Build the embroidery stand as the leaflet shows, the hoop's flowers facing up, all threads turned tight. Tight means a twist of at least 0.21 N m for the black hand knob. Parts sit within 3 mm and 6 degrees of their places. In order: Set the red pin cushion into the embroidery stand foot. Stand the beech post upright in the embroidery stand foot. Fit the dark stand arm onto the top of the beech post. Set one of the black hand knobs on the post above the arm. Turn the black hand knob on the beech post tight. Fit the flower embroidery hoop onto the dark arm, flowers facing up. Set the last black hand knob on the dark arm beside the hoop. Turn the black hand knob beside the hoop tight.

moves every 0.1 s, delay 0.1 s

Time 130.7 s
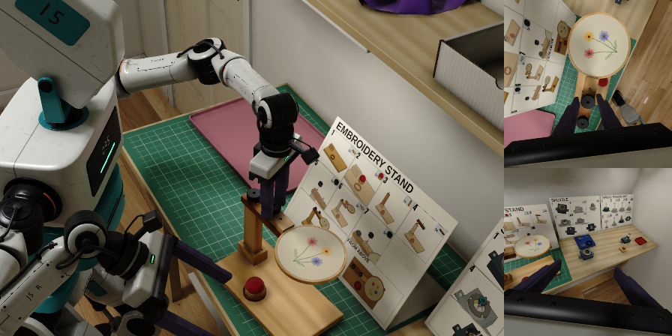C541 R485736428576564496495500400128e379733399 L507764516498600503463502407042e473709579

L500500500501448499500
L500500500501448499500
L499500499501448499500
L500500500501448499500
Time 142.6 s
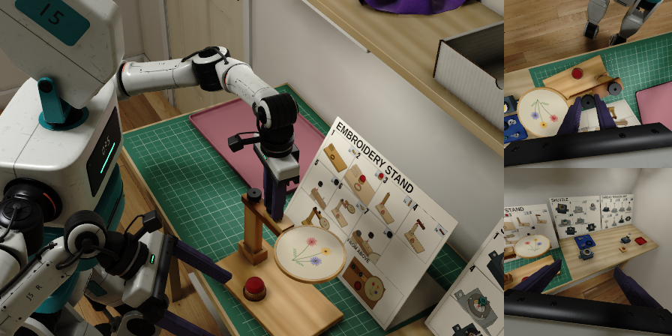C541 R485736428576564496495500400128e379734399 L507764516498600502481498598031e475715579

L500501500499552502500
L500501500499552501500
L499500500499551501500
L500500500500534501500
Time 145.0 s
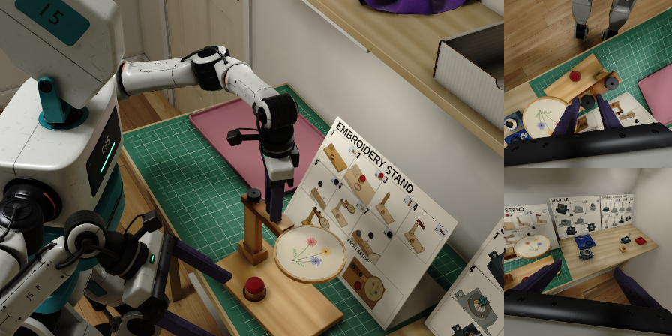C541 R485736428576564496495500400128e379733399 L507764516498600503463497593042e474714579

L500500500501448499500
L500500500501448499500
L500499499501448499500
L500499500501448498500
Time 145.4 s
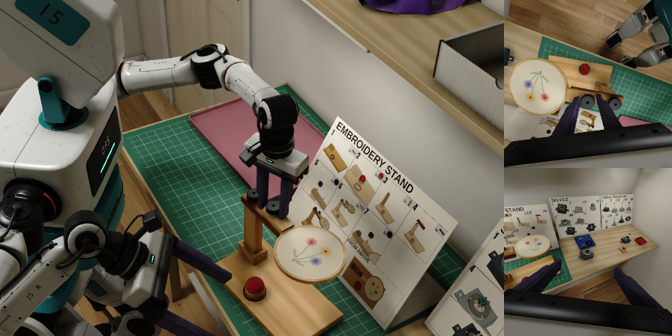C541 R485736428576564496495500400128e379733399 L507764516498600502408497539042e474713579

L500500500501449498500
L500501500501449499500
L500500500501448499500
L500500500501448499500
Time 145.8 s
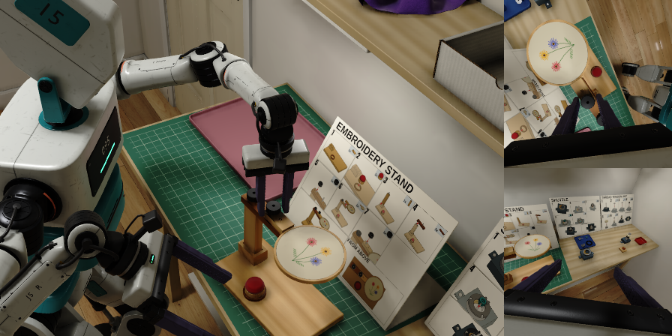C541 R485736428576564496495500400128e379733399 L507765516498600503408499462042e473711579

L500500500501448499500
L500500500501448498500
L500500500501448498500
L500500500501448499500
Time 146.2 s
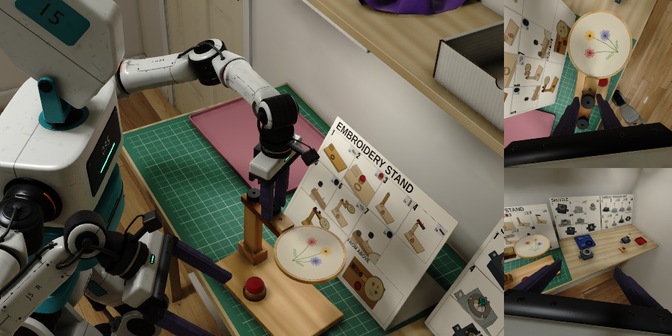C541 R485736428576564496495500400128e379733399 L507764516498600503463502407042e473710579

L500500500501448499500
L500500500501448499500
L500500500501448499500
L500500500501448499500
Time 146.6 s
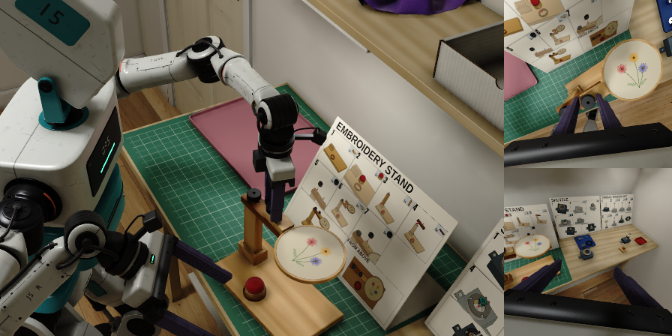C541 R485736428576564496495500400128e379733399 L507764516498600502541503409042e472708579

L500500500501449498500e496491500
L500500500501449498500
L500499500501448499500
L500500500501449499500
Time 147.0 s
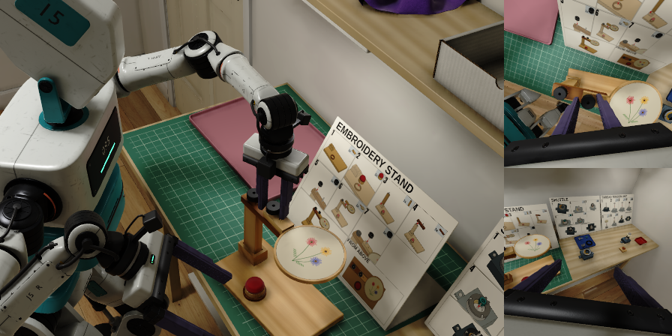C541 R485736428576564496495500400128e379734399 L507764516498600502593502465042e471705579

L500500500500466499500
L499500500500487500500
hold
hold
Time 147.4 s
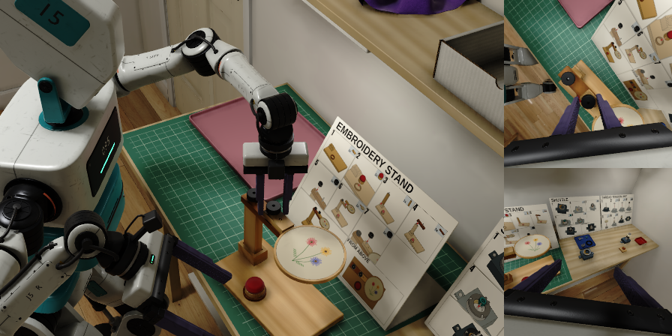C541 R485736428576564496495500400128e379734399 L507764516498600502600502505042e470704579

L500500500500500500460
L500500500500500500460
L500500500500500500460
hold
hold
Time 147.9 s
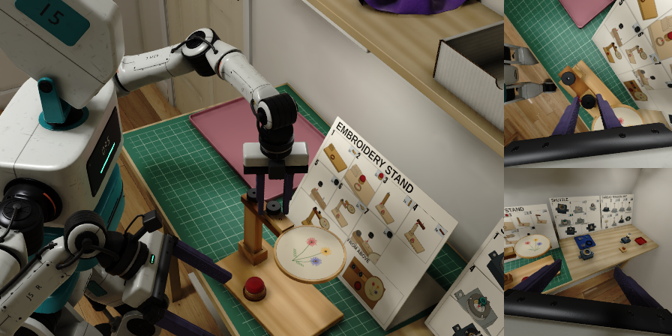C541 R485736428576564496495500400128e379734399 L507764516498600502600502505033e470704579

L500500500500501500490
L500500500500502500490
L500500500500518501490
L500500500499539501500
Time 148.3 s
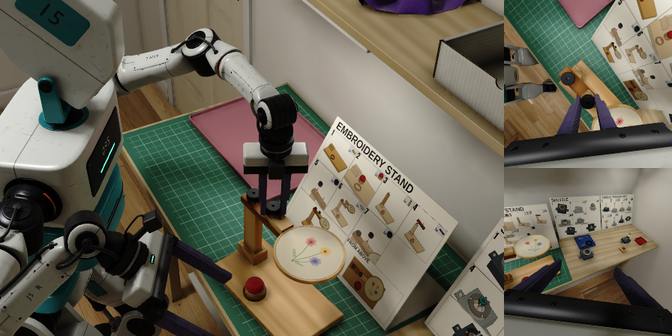C541 R485736428576564496495500400128e379734399 L507764516498600502600502500031e470704579

L500500500499549501500
L500500500499551501500
L500500500499552501500
L500500500499552501500
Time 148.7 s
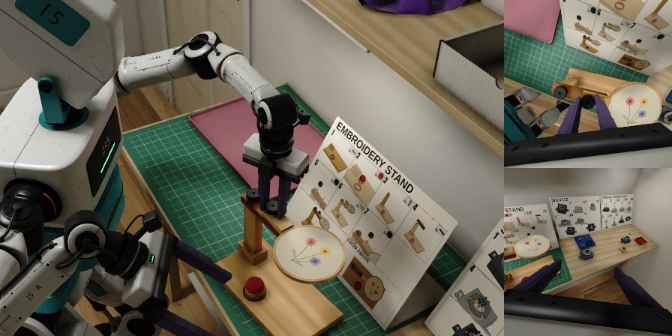C541 R485736428576564496495500400128e379734399 L507764516498600502574503433031e472707579

L500500500499552501500
L500500500499552501500
L500500500499552501500
L500500500499552501500
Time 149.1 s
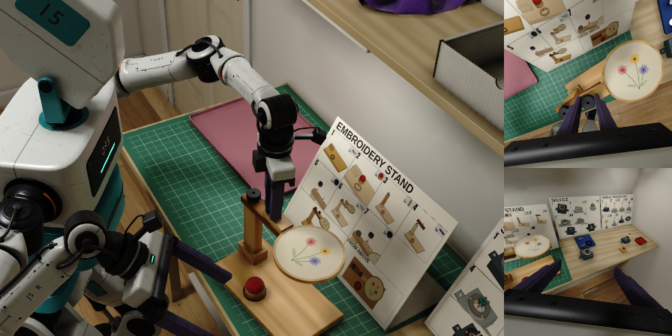C541 R485736428576564496495500400128e379734399 L507764516498600503504503400031e473709579

L500500500499552501500
L500500500499552501500
L500500500499552501500
L501500500499552501500
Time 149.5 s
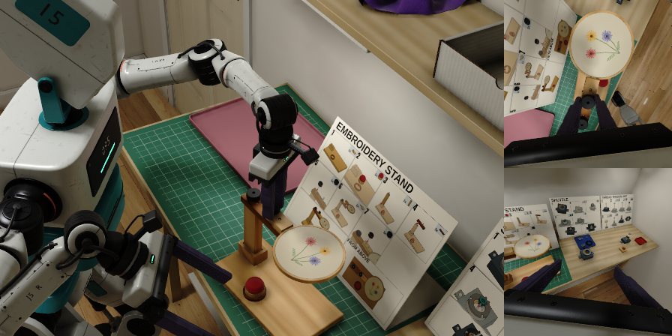C541 R485736428576564496495500400128e379734399 L507764516498600503431501428031e473711579

L501501500499552502500
L500501500499552502500
L499500500499552501500
L500500500499552501500
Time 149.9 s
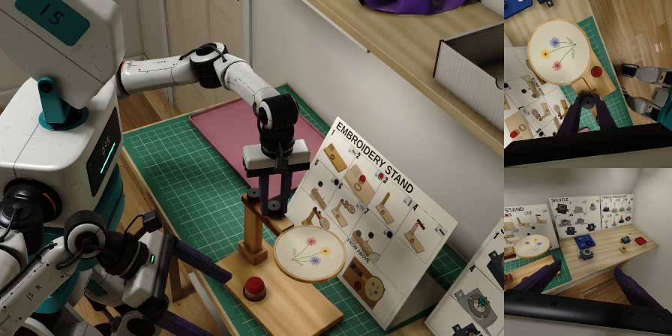C541 R485736428576564496495500400128e379734399 L507765516498600503400498498031e474713579

L500501500499552502500
L500501500499552502500
L500500500499552501500
L500500500499552501500
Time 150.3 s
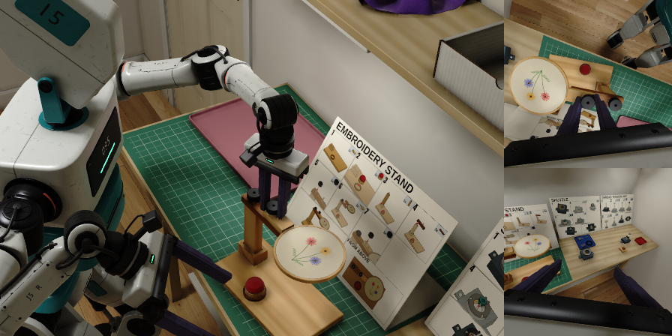C541 R485736428576564496495500400128e379734399 L507765516498600502429497570031e475714579

L500501500499552502500
L500501500499552502500
L499500500499552501500
L499500500499553501500
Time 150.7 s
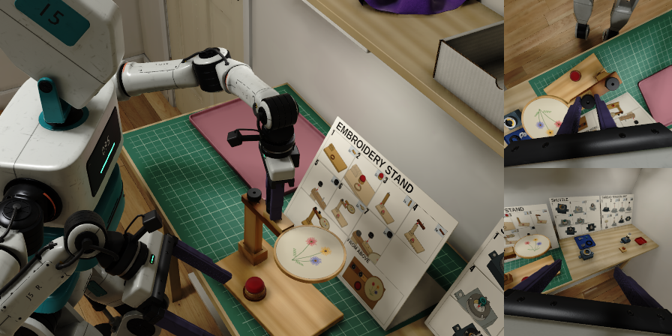C541 R485736428576564496495500400128e379734399 L507765516498600502501498600031e475716579

L500501500499552501500
L500501500499550502500
L500501500500534501500
L500501500500514500500
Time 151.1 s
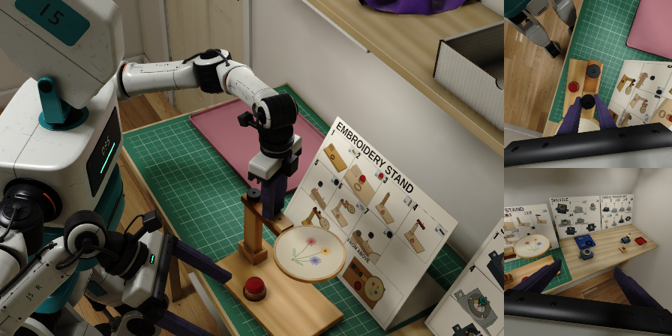C541 R485736428576564496495500400128e379734399 L507765516498600502569500573031e475717579

hold
hold
L500500500500500500511
hold
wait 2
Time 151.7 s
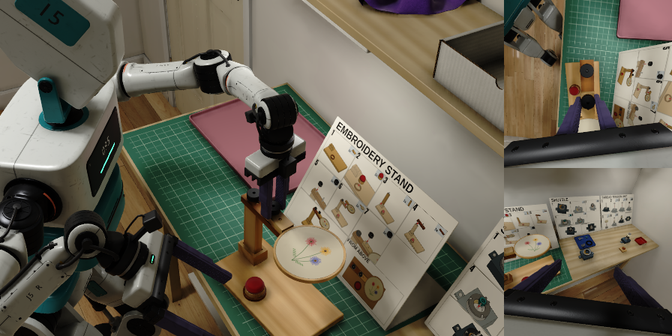C541 R485736428576564496495500400128e379734399 L507765516498600502573500568031e475717579

hold
hold
L500500500500498500500
L500500500500482500500
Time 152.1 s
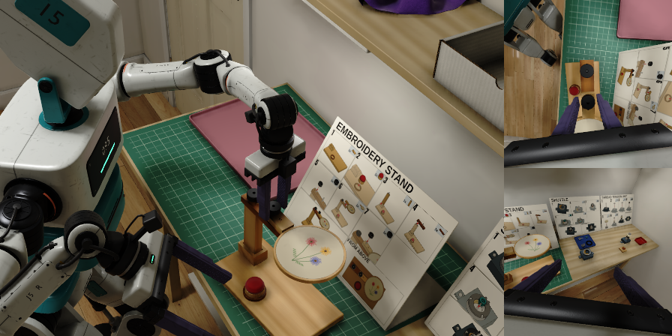C541 R485736428576564496495500400128e379734399 L507765516498600502573500569042e475717579

L500500500501461499500
L500500500501450499500
L500500500501448499500
L500500500501448499500e498494502
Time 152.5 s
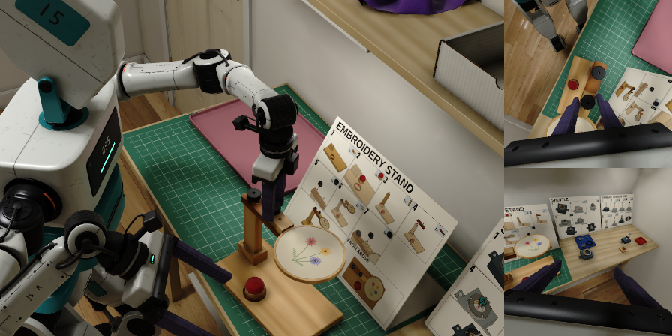C541 R485736428576564496495500400128e379734399 L507765516498600502522498597042e475716579

L500500500501448499500
L500500500501448499500
L500500500501448499500
L500500500501447499500
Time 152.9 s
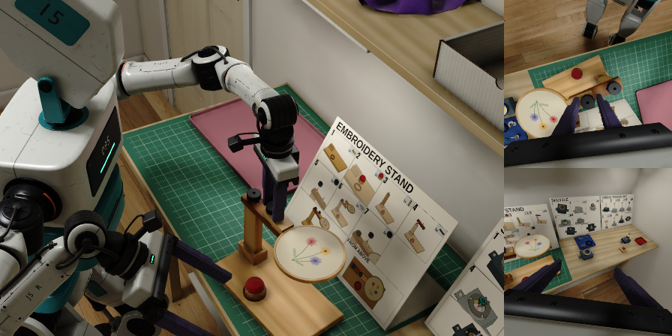C541 R485736428576564496495500400128e379733399 L507765516498600503446497584042e474714579

L500500500500447499500
L500500500501448498500
L500500500501448498500
L500500499501448499500
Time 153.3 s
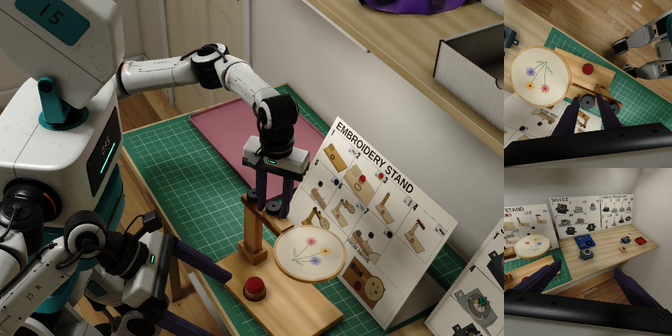C541 R485736428576564496495500400128e379733399 L507765516498600503402498519042e474713579

L500500500501448499500
L500500500501448499500
L500500500501448499500
L500500500501448499500
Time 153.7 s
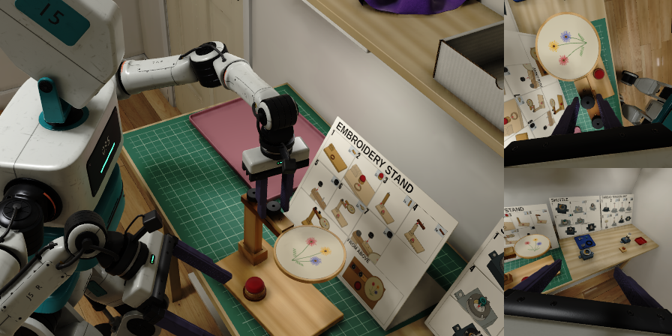C541 R485736428576564496495500400128e379733399 L507765516498600503418500443042e474711579

L500500500501448498500
L500500500501448498500
L500500500501447499500
L500500500501447499500
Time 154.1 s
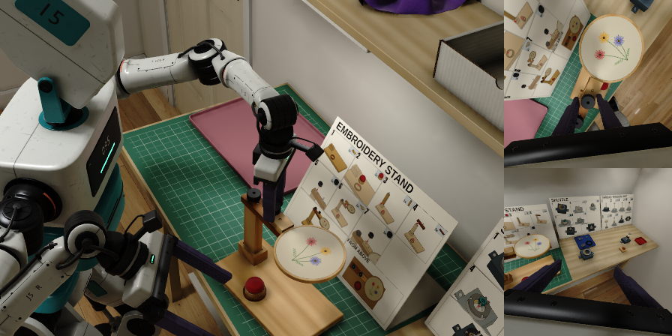C541 R485736428576564496495500400128e379733399 L507765516498600502484502401042e473710579

L500500500501448499500
L500499500501448499500e497492500
L500500500501448499500
L500500500501448498500
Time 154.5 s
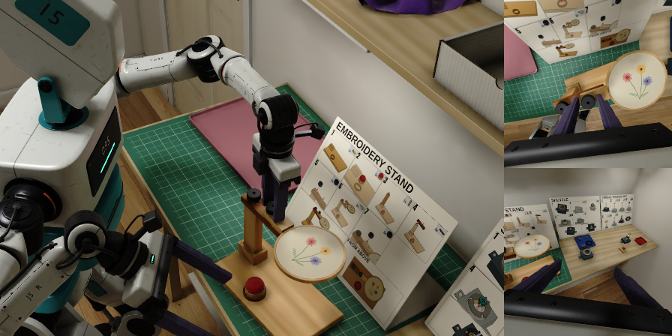C541 R485736428576564496495500400128e378733399 L507765516498600502560503420042e472707579

L500500500501448499500
L500500500501448499500
L500500500501449499500
L500500500501466499500
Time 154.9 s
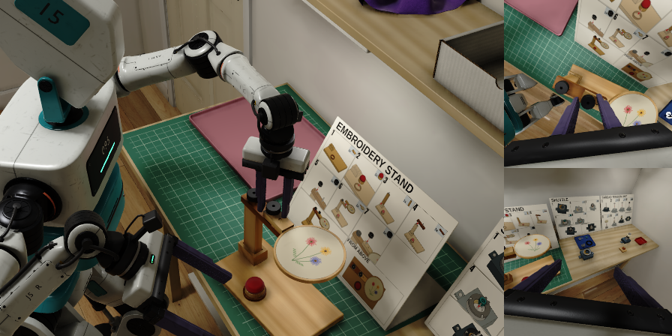C541 R485736428576564496495500400128e378733399 L507765516498600502599502487042e471704579

L500500500500487500500
hold
L500500500500500500500
hold
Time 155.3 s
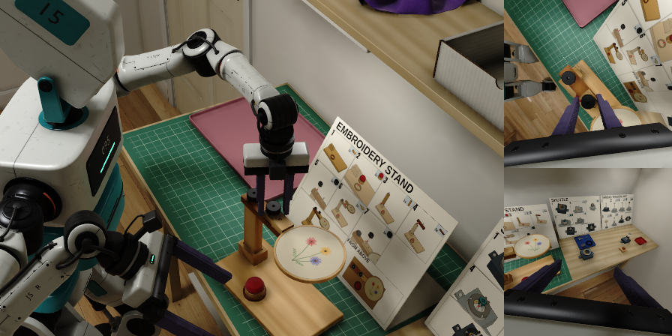C541 R485736428576564496495500400128e378733399 L507765516498600502600502508042e471704579

L500500500500500500460
L500500501500500500460
L500500501500500500460
hold
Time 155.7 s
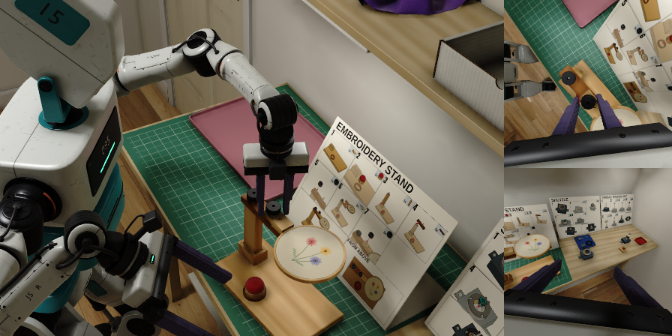C541 R485736428576564496495500400128e378733399 L507765516498600502600502508042e471704579

hold
hold
L500500499500500500466
hold
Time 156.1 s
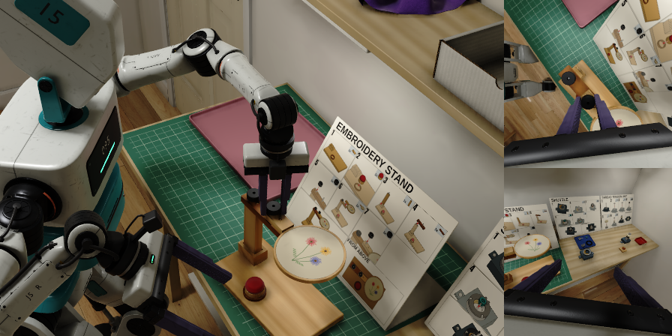C541 R485736428576564496495500400128e378733399 L507765516498600502600502508031e471704579

L500500500500501500500
L499500500500507500500
L499500501500515501500
L499500501499523501500
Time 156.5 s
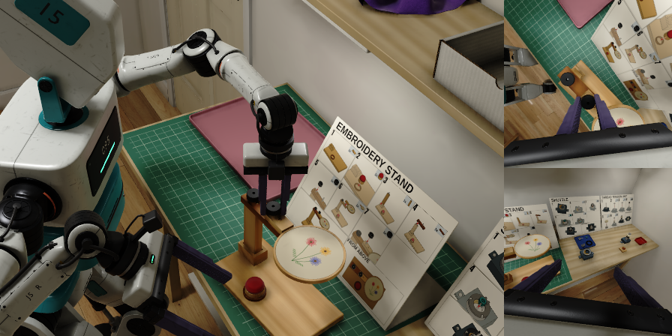C541 R485736428576564496495500400128e378733399 L507765516498600502600502497031e471704579

L499500501499529501500
L499500501500538501500
L500500500500547501500
L500500500500551502500
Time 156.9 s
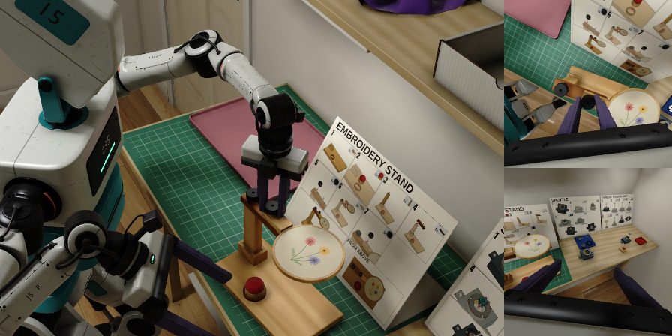C541 R485736427576564496495500400128e378733399 L507765516499600502582502443031e472706580

L500500500499552502500
L499500501499552501500
L499500501499552501500
L500501500500552502500
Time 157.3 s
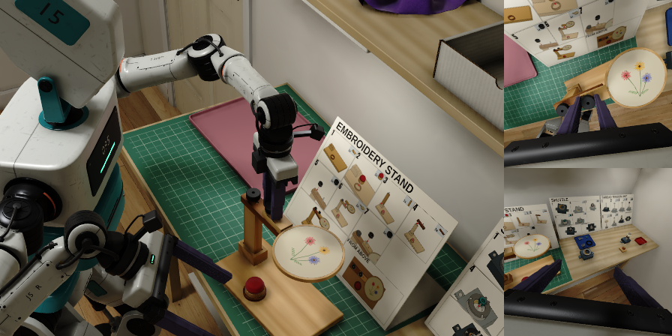C541 R485736428576564496495500400128e378733399 L507765516499600502517502401031e473709581

L500501500500552502500
L500501501499552501500
L500501501499552501500
L500501500500552501500
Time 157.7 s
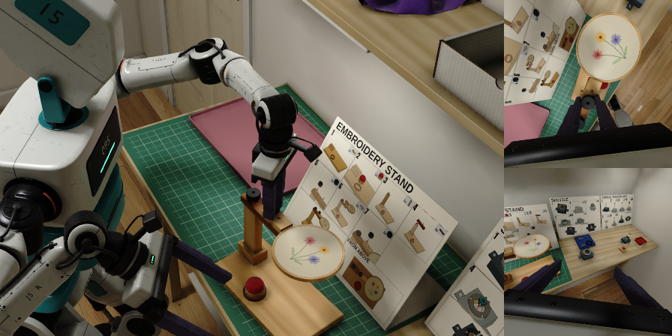C541 R485736428576564496495500400128e378733399 L507765516498600502441500419031e474711580

L500501500500552501500
L500501501499552501500
L500501501499552501500
L500501500500552501500
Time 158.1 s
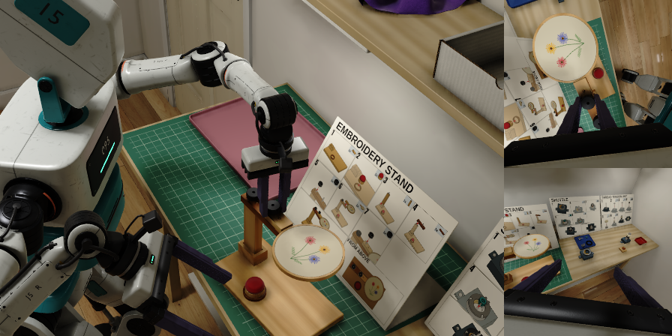C541 R485736428576564496495500400128e378733399 L507765516498600502401499485031e474713581

L500501500500552501500
L500501500499552501500
L500501501499552502500
L500501500500553502500
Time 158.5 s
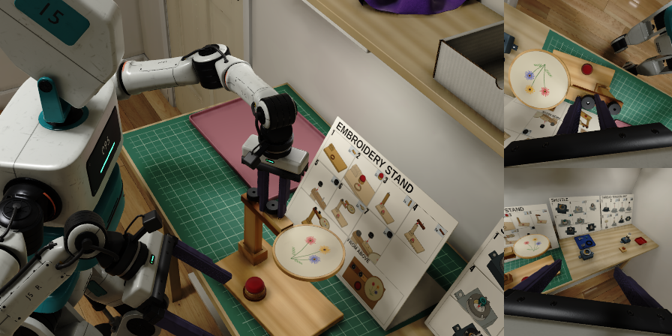C541 R485736428576564496495500400128e378733399 L507765516498600502420498560031e475714580

L500501500500553501500
L499501500499552501500
L500501501499551502500
L500501500500543501500
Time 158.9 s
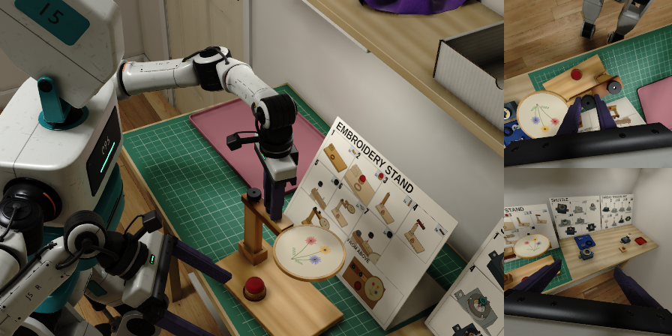C541 R485736428576564496495500400128e378733399 L507765516498600502488498599031e475716580

L500501500500532501500
L499501500500527501500
L500500500500526501500
L500500500500526501500
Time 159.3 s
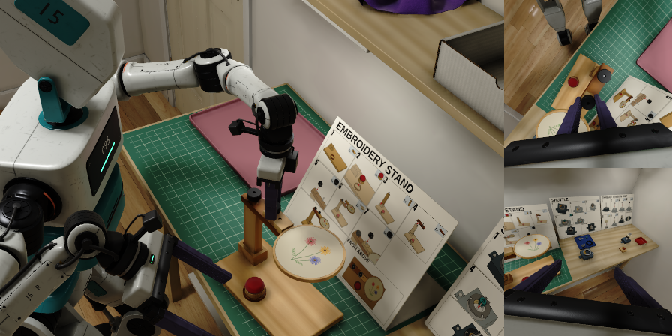C541 R485736428576564496495500400128e378733399 L507765516498600502532499595031e475716580

L500500500500526501500
L500500500500526500500
L500500500500526500500
L500500500500518500500
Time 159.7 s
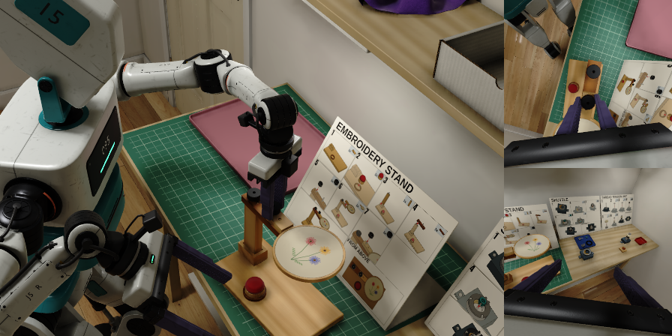C541 R485736428576564496495500400128e378733399 L507765516498600502565499576031e475717579

hold
L500500500500502500500
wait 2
L500500500500501500511
hold
